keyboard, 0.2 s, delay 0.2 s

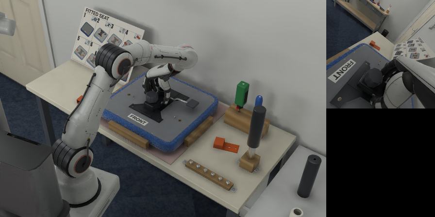R -20 1193 1524, 1 100 -1, -79 2 61, 67, tips 22 22 177, 30 110 178, 6 111 179, -17 111 173, -39 114 155. Base. Camera 1298, 0 64 77, 100 0 0

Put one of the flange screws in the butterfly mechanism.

> r28 s1 x1
